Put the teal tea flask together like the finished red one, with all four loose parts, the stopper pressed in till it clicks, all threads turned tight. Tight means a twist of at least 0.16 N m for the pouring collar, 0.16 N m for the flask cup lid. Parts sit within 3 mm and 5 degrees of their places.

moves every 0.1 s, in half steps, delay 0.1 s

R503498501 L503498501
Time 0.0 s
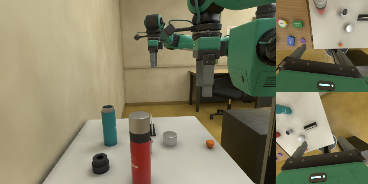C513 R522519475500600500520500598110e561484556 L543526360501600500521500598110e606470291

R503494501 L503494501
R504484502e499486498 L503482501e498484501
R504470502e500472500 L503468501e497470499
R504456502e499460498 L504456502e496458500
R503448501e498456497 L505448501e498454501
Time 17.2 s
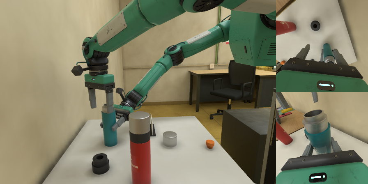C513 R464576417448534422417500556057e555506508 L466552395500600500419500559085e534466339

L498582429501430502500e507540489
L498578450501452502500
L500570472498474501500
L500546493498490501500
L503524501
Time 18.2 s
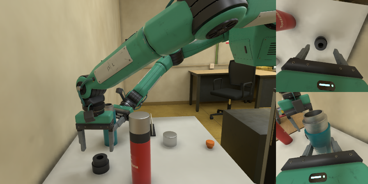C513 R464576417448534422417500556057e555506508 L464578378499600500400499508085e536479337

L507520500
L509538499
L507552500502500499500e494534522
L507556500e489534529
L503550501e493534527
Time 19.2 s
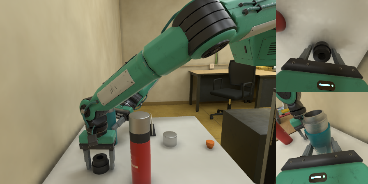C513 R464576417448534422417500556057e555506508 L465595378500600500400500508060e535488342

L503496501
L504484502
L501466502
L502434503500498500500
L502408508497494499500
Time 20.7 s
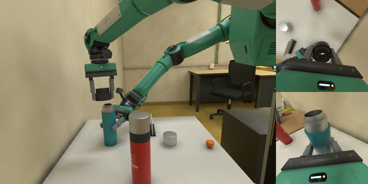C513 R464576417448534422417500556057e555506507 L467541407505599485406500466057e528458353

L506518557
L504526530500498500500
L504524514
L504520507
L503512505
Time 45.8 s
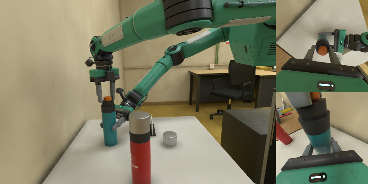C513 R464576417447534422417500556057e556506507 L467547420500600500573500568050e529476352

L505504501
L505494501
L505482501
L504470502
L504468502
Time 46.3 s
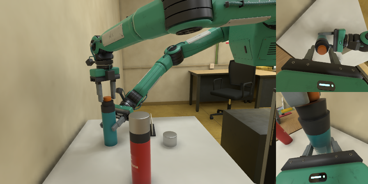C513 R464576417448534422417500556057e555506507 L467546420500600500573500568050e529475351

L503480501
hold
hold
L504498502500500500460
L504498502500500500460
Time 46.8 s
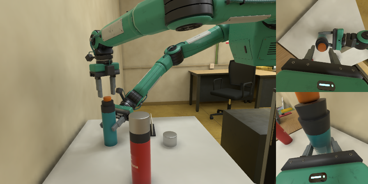C513 R464576417448534422417500556057e555506507 L467542420500600500573500568050e529474350

L503498501500500500467
hold
hold
L503504501
L503510501
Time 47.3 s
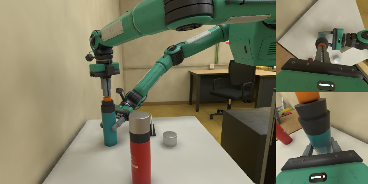C513 R464576417447534422417499556057e555506507 L468542420500600500574500568005e529474350

L502514503
L502516503
L503524501
L503530501
L503536501
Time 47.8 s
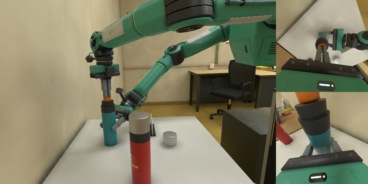C513 R464576417447534422417500556057e556506507 L468544420500600501573500568005e529475351

L503540501
L503542501
hold
hold
L503520501
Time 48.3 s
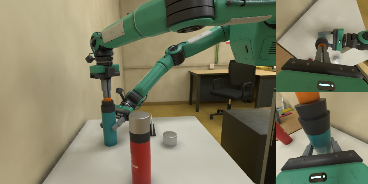C513 R464576417447534422417500556057e556506506 L468544420500600500573500568005e529475351

L503500501
L504488502e498488501
L513476502500498500500
L537468499501494502500
L562472496501488502540
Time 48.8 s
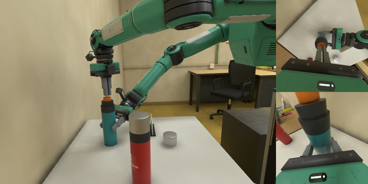C513 R464576417448534422417500556057e555506507 L469541420501600500573499569005e529473350

L588488495500476500540
L604508495500466500540
L611532495500460500540e523510456
L606550495499458498539
L602562496499458498500
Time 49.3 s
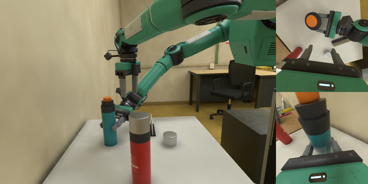C513 R464576417448534422417499556057e555506507 L494543418499600500551500586077e535473337

L599568495502458499500
L598570493502458499500
L596568494499460498500
L595566495499462498500e515536489
L587564498500468500500e513532490
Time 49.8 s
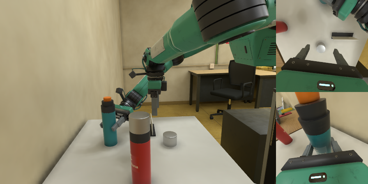C513 R464576417448534422417499556057e555506507 L520561416500600500515500599085e541482330

L562564498500480500500
L534562499500490500500
L514548501
L505530501
L501514502500500500500
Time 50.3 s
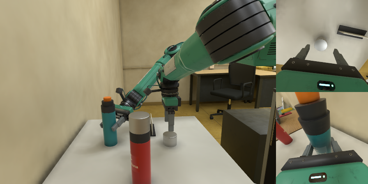C513 R464576417448534422417500556057e555506507 L531577415500600500501500600085e543491329

L501504502
hold
hold
L503508498
L505518497
L505534497
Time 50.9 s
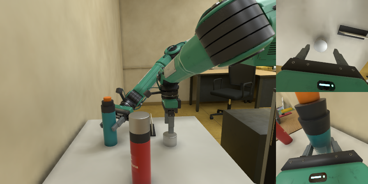C513 R464576417448534422417500556057e555506507 L531579415500600500501500600085e543492329

L505546497
L503548498e499518510
L502544499
L501532502
L504518502500500500460
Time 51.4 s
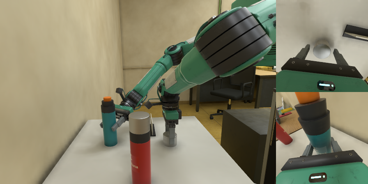C513 R464576417448534422417500556057e555506507 L531591414500600500501500600085e544497331

L503506501500500500460
L501500502500500500467
L501498502
L501496502
L503486501
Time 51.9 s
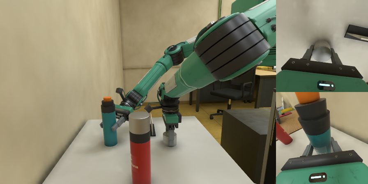C513 R464576417448534422417499556057e555506507 L531593414500600500501500600057e544499332

L501468502501498502500
L498442501501494502500
L492420502500486500500e496462486
L468410505499464503500e491460493
L440402508499438505500e489466502
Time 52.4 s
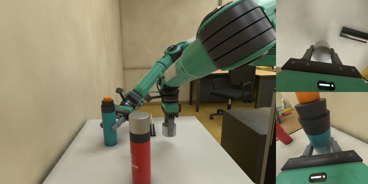C513 R464576417448534422417500556057e555506507 L530579415499600500492499600057e544493329

L426406509497422506500e484470512
L419408508497412506500e479468519
L422412509496410505500e476470526
L423412508494410506500
L422408506492408507500
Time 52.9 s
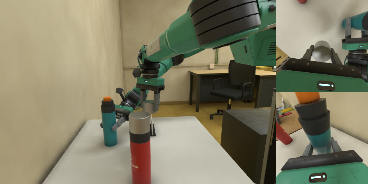C513 R464576417448534422417500556057e555506507 L509555416496600495425500566057e540484332

L423410508491408505500
L422414509492410502500e468466552
L419422508491412501500e467466559
L416442510493422500500e469476565
L416470510494440501500
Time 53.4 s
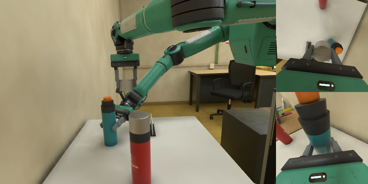C513 R464576417448534422417500556057e555506507 L486533418503599485401501487057e532476344

L422490509497462502500
L431506508497478502500
L455520506
L477528504
L492528502
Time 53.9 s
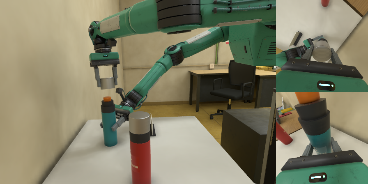C513 R464576417448534422417500556057e555506507 L468533420507598484408500461057e526475359

L498522501
L500512500
L501506502
hold
hold
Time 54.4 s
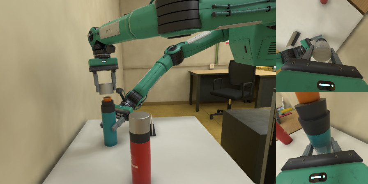C513 R464576417448534422417500556057e555506507 L467538420507598484408500462057e526478360

hold
L502514503
L501530506
L504530507e498510513
L502520503
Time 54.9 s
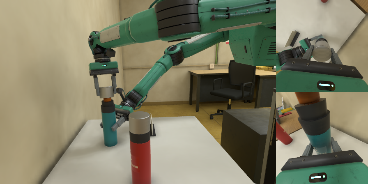C513 R464576417448534422417500556057e555506507 L467542421507598484408500462057e526480361

L505510497
L508504490503500501500
L507504491515500505500
L502510496524500509500
L502512499521500508500
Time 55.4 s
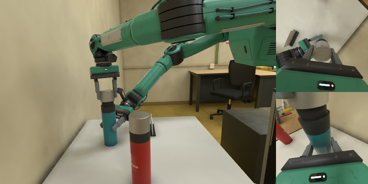C513 R464576417448534422417499556057e555506507 L468545420504600491408500462057e527481357

L501512502516500507500
L502510503
L503508505501504502500
L502506503501526502500
L501506502501554502500
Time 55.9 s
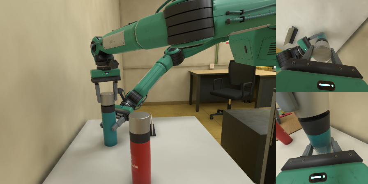C513 R464576417447534422417500556057e556506507 L468548420500600500406500465057e530484351

L503506501500582500500e497496506
L504506502500604500500
L504506502500614500500
L504506502500616500500e497498506
L504506502501618502500
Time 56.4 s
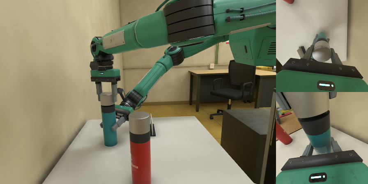C513 R464576417447534422417499556057e556506507 L468548420500600500412500548057e530483351

L504506502501616502500
L504506502500616500500e499498505
L504506502500612500500
L505506501501586502500
L504506500501556502500
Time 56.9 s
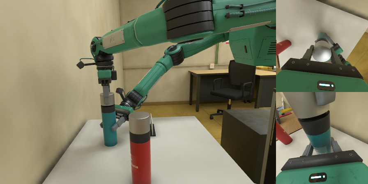C513 R464576417447534422417499556057e556506507 L468548420500600500497500600057e529481351

L503506501500542500500
L503506501500538500500
L505506501500538500500
L504506500500544500500e499498503
L504506500500572500500
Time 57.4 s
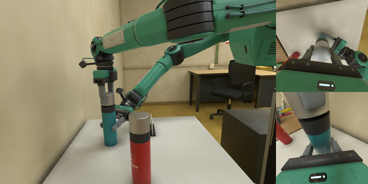C513 R464576417447534422417499556057e556506507 L468548420500600500536500593057e530481351

L504506500500600500500
L504504500500614500500e499498503
L504504500500614500500
L503504501500614500500
L503504501500618500500e499500505
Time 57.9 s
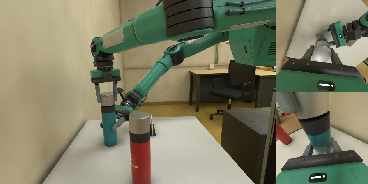C513 R464576417447534422417499556057e555506507 L468548420500600500596500527057e529480351

L502502499500618500500
L502502499500614500500
L502502499500614500500e497496506
L503502501499616503500
L503502501499616503500
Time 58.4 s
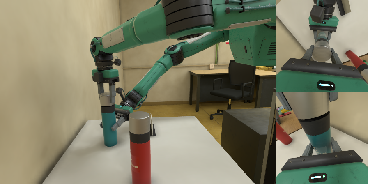C513 R464576417448534422417500556057e555506507 L468548420500600501569500427057e529479351

L503500501498614501500
L500500500500616500500e499498505
L500500500500614500500
L503498501501600502500
L503498501499584503500
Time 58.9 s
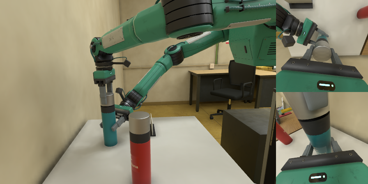C513 R464576417448534422417500556057e555506507 L468548420501600501470501405057e529478351

L501498502498550501500
L501498502
hold
L503498501501500502500
hold
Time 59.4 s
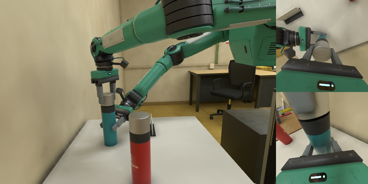C513 R464576417447534422417500556057e555506507 L468549420500600500443500418057e529479351

L501498502500500500513
hold
hold
hold
L503498501499494503500e497498506
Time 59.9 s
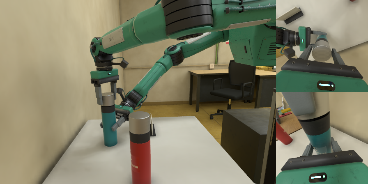C513 R464576417448534422417500556057e555506507 L467549420501600501443501418070e529479351

L503498501500462500500e497496506
L504498502500424500500
L505498501500400500500
L505498501500386500500e499504505
L503498501500380500500
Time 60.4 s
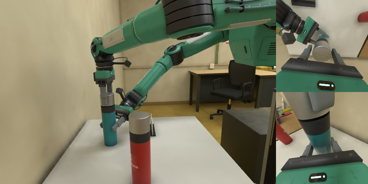C513 R464576417448534422417500556057e555506507 L468549420500600500499500400070e529479351

L501498502500382500500
L501498502500382500500e496504509
L503498501500380500500
L503496501500382500500
L503498501500380500500e500506504
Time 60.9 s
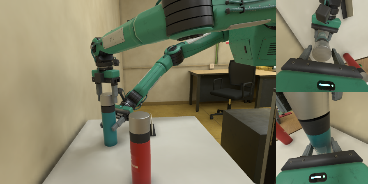C513 R464576417448534422417500556057e555506507 L468549420500600500590500455070e529479351

L503498501500380500500
L504498502500382500500e496502509
L504498502500382500500
L501498502500384500500
L503498501502396499500e499506505
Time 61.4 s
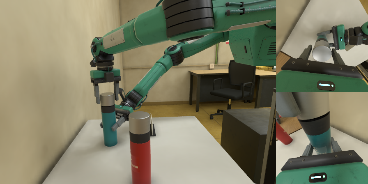C513 R464576417448534422417500556057e555506507 L468548420500600500579500561070e529480351

L503498501500412500470
L503496501500448500500
hold
hold
L503498501500506500500
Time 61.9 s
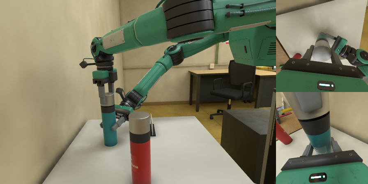C513 R464576417448534422417499556057e555506507 L468548419500600500537500593057e530481350

L503498501500538500500
L503500501500576500500
L503500501500600500500e497496506
L503500501500614500500
L503500501498618501500
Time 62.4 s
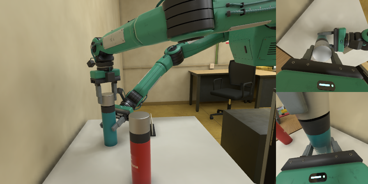C513 R464576417447534422417499556057e555506507 L468549419500600501589500546057e529480350

L504500502498620501500e496498509
L503500501500620500500
L503500501500620500500
L504500502498618501500e494496510
L504500502498618501500
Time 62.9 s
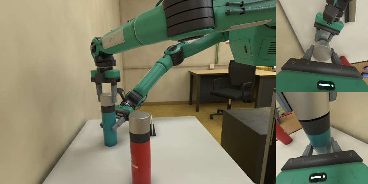C513 R464576417447534422417499556057e556506507 L468549419500600501586500449057e529480350

L503500501498620501500
L503500501500620500500e499498505
L503500501500618500500
L503500501498618501500
L503498501499606503500
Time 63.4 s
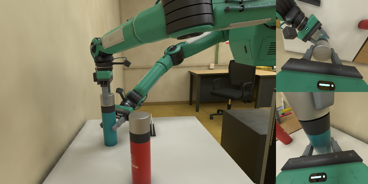C513 R464576417447534422417499556057e555506507 L468549420501600501492501400057e529478351

L503498501501588502500e499498503
L503498501500552500500
L503498501498518501500
hold
hold
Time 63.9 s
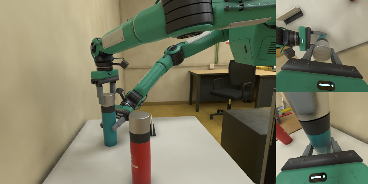C513 R464576417447534422417499556057e556506507 L468549420500600500442500418057e529478351

L503498501500500500513
hold
hold
hold
L501498502499494503500
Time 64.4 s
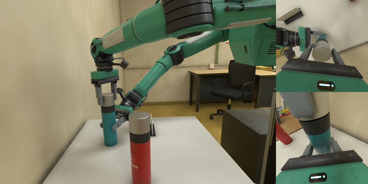C513 R464576417447534422417500556057e556506507 L468549419501600500442501418070e529478351

L503498501501462502500
L503498501500426500500
L503498501500400500500e499502505
L502496503500388500500
L501496502500386500500
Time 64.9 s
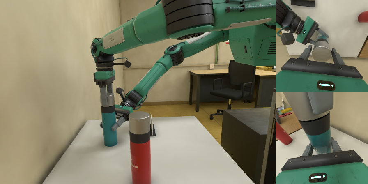C513 R464576417448534422417500556057e556506507 L468549419500600501497501400070e529479351

L503498501500382500500e496506509
L503498501500380500500
L503498501500382500500e499502505
L503498501500384500500
L504498502500384500500
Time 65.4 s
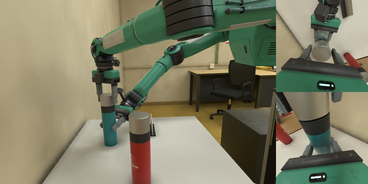C513 R464576417448534422417500556057e555506507 L468549419500600500588500453070e529479351

L504498502500384500500e496502509
L503498501500384500500
L501496502500382500500
L503498501502384499500
L504498502502384499500e499504505
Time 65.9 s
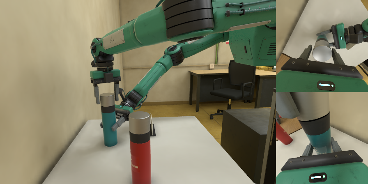C513 R464576417448534422417500556057e555506507 L468549420500600500582500557070e529480351

L503498501500386500500
L501496502500396500500
L503500501500414500470
L503498501500450500500
L504498502500482500500
